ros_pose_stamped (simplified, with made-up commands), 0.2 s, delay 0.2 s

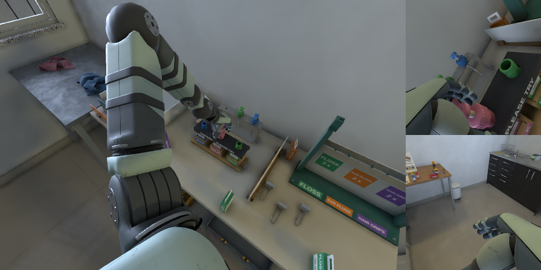R 468 -372 1325, 64 -26 -73, -57 -79 -21, 81, tips 13 -10 103, 18 89 104, 3 90 105, -11 90 102. L 416 437 947, -2 0 -100, -100 -7 2, 55, tips 13 -5 104, 17 -73 105, 3 -73 105, -10 -73 102. Base. Head 58 50. Camera 93 67 1515, 34 54 -77, 85 -53 0
right_pose: {position: {x: 0.4676, y: -0.3719, z: 1.3246}, orientation: {x: 0.873, y: -0.320, z: 0.369, w: 0.013}}
right_gripper: {position: 0.0806}
right_thumb: {thumb_x: 0.0125, thumb_y: -0.0103, thumb_z: 0.1033}
right_index: {index_x: 0.0178, index_y: 0.0890, index_z: 0.1043}
right_middle: {middle_x: 0.0033, middle_y: 0.0896, middle_z: 0.1053}
right_ring: {ring_x: -0.0106, ring_y: 0.0899, ring_z: 0.1022}
left_pose: {position: {x: 0.4160, y: 0.4375, z: 0.9474}, orientation: {x: 0.733, y: -0.681, z: -0.006, w: 0.005}}
left_gripper: {position: 0.0551}
left_thumb: {thumb_x: 0.0128, thumb_y: -0.0053, thumb_z: 0.1042}
left_index: {index_x: 0.0173, index_y: -0.0727, index_z: 0.1051}
left_middle: {middle_x: 0.0031, middle_y: -0.0733, middle_z: 0.1054}
left_ring: {ring_x: -0.0104, ring_y: -0.0735, ring_z: 0.1021}
base: {forward: 0.0000, left: 0.0000, turn_left: 0.000}
head: {pan: 1.014, tilt: 0.873}

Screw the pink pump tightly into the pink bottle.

right_pose: {position: {x: 0.4684, y: -0.3718, z: 1.3245}, orientation: {x: 0.872, y: -0.320, z: 0.369, w: 0.012}}
left_pose: {position: {x: 0.4162, y: 0.4401, z: 0.9470}, orientation: {x: 0.930, y: -0.368, z: -0.006, w: 0.003}}
left_gripper: {position: 0.0523}
left_thumb: {thumb_x: 0.0128, thumb_y: -0.0083, thumb_z: 0.1042}
left_index: {index_x: 0.0173, index_y: -0.0707, index_z: 0.1051}
left_middle: {middle_x: 0.0031, middle_y: -0.0723, middle_z: 0.1054}
left_ring: {ring_x: -0.0104, ring_y: -0.0725, ring_z: 0.1021}
base: {forward: 0.0000, left: -0.0001, turn_left: 0.000}
